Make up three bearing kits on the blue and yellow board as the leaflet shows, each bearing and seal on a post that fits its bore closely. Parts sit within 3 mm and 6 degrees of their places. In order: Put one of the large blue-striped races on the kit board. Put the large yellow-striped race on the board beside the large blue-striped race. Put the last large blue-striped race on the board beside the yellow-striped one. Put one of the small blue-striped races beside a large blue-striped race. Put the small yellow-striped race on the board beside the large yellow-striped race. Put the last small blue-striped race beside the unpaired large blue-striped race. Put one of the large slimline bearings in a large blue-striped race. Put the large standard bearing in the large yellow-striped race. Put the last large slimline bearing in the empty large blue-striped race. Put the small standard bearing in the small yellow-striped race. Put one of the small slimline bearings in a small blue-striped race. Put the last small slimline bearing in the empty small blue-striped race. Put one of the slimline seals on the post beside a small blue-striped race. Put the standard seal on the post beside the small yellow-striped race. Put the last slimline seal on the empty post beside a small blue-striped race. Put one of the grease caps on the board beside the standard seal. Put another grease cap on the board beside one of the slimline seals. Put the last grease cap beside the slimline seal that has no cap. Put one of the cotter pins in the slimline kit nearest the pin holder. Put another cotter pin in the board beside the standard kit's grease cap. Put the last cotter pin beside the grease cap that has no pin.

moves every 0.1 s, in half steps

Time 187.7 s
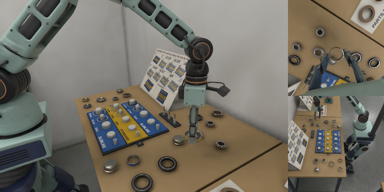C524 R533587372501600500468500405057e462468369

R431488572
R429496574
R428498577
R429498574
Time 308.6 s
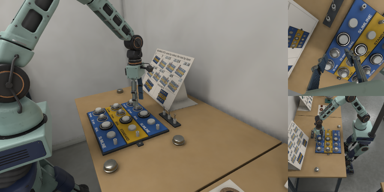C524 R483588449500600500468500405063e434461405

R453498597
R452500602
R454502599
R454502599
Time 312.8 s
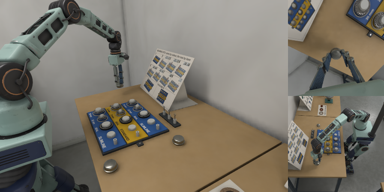C524 R453585509500600501468501405043e420485435

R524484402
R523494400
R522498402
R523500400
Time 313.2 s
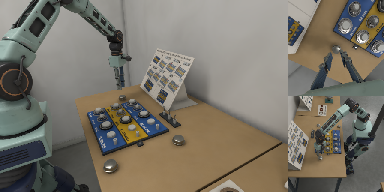C524 R458584487500600501468501405033e421469423

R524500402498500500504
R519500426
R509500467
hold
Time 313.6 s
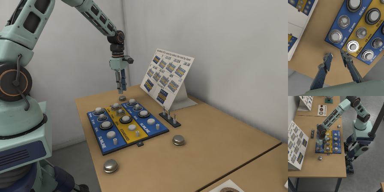C524 R461584475500600501468501405036e422462415

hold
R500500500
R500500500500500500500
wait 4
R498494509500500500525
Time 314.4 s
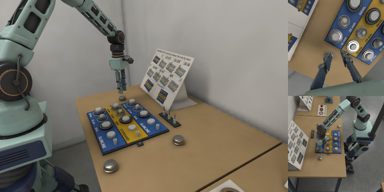C524 R461584475500600500468500405036e422462415

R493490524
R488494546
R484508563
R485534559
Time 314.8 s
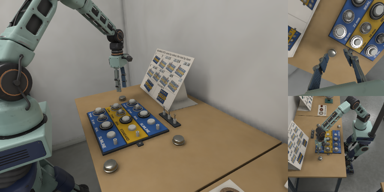C524 R459583484500600500468500405061e421466420

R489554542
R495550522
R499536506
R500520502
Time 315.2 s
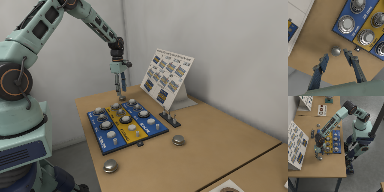C524 R457593490500600500468500405061e423473426

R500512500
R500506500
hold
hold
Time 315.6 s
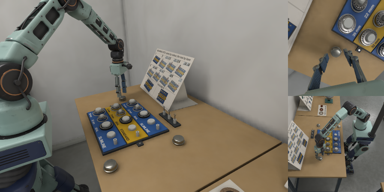C524 R457595490500600500468500405061e423474427

R500500500
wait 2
R500510500
R499520502
R499526502
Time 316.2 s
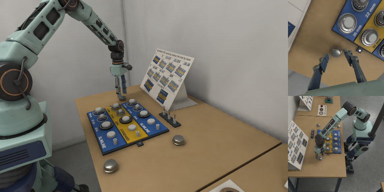C524 R457597490500600500468500405061e423475428

R500524500
R500516500
R500506500
hold
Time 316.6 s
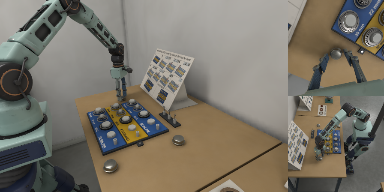C524 R457600490500600500468500405061e424477429

R500500500500500500475
hold
hold
hold
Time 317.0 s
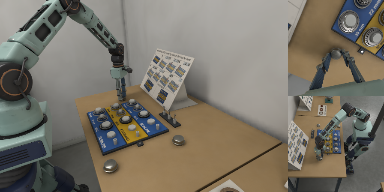C524 R457600490500600500468500405044e424477429

hold
hold
hold
R500502500500500500490
hold
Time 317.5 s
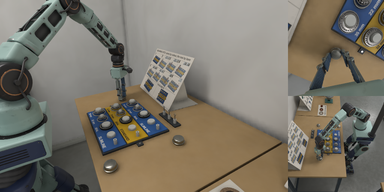C524 R457600490500600500468500405043e424477429

hold
hold
hold
R501480498
R503456493
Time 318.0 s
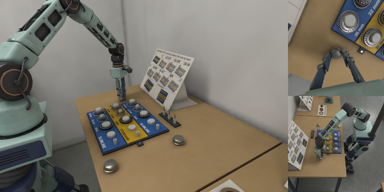C524 R457599490500600500468500405043e423476428

R508434473
R512432448
R517446424
R521468409
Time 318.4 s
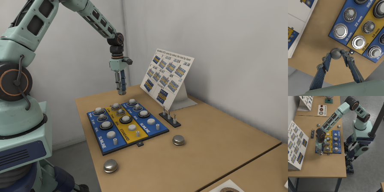C524 R460586479501600501468501405043e422465418

R526486401
R526494401
R523498400
R523500400
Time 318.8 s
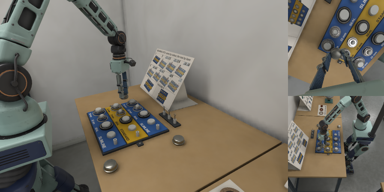C524 R465584460500600501468501405043e423456406

R525500399
R525500399
R523500400
R523500400
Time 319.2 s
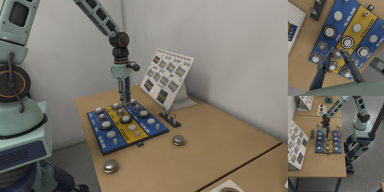C524 R471584435500600501468501405043e424451395

R524500402
R523504400
R524514402
R521524409
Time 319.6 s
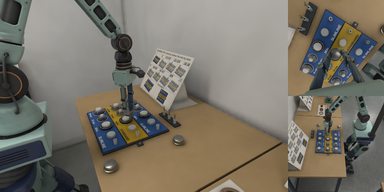C524 R476585414500600501468501405043e426448386

R516530439498500500500
R507532470
R502524489
R502512500
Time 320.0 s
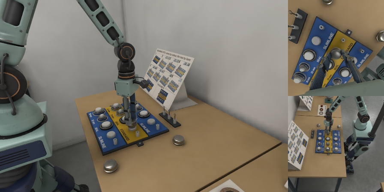C524 R478591405500600500468500405043e431450385

R500506500
hold
hold
hold
hold
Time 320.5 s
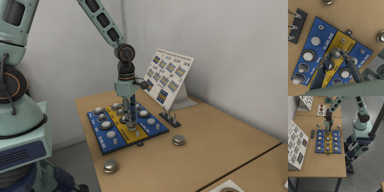C524 R478592405500600500468500405043e431450386

R499504502
R499508502
R500516502
R500520500
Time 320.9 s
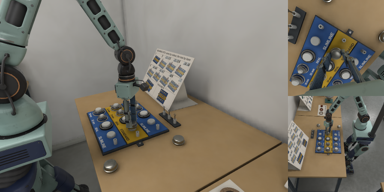C524 R478595405500600500468500405043e433451387

R500518500
R500512500
hold
hold
hold
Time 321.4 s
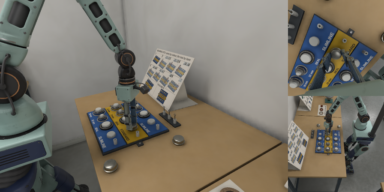C524 R478597405500600500468500405043e435453388

R500500500500500500512
hold
hold
hold
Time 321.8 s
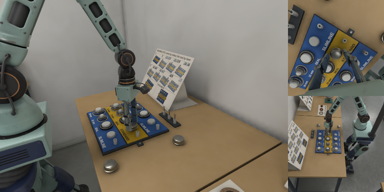C524 R478597405500600500468500405055e435453388

R500492498
R500474498
R493460481500500502500
R485460452501500504500
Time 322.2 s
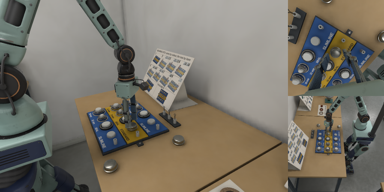C524 R477592404500600500468500405055e431450385

R479470427501500506507
R473482414502500508500
R472492408502500508500
R472498406502500510500
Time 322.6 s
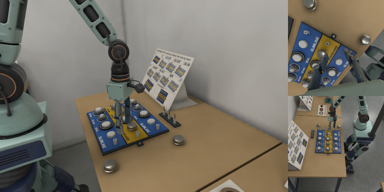C524 R472587386495600502468501405062e426446374

R472500406502500510500
R472504408502500508500
R470508410500500508500
R473514412500500508500
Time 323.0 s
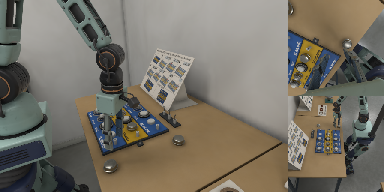C524 R466588368490599505468501405062e426445366

R477522429499500506500
R485528454
R493526481
R499518494
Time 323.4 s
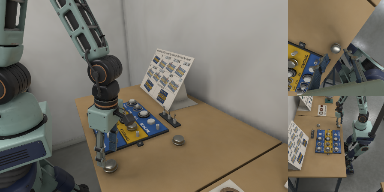C524 R462593354486599505468500405062e432447363

R502508500
R502504500
hold
hold
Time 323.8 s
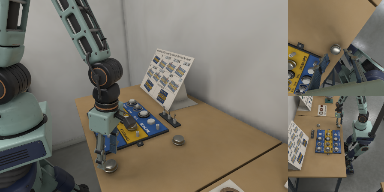C524 R462595354486599505468500405062e433448363

hold
hold
R500510500
R500520498
R500524498
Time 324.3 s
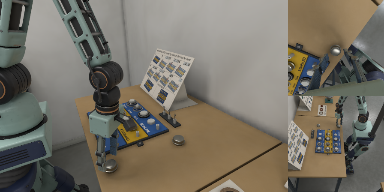C524 R462597354486599505468500405062e436449363

R500524500
R500516500
R500506500
R500502500
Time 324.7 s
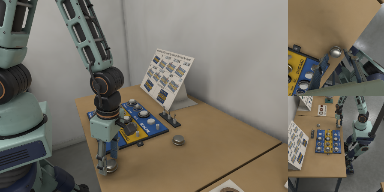C524 R462600354486599505468500405062e439451362

hold
hold
R500500500500500500474
hold
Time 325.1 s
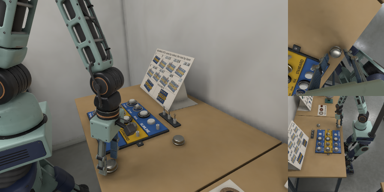C524 R462601354486599505468500405057e440451362

hold
hold
hold
hold
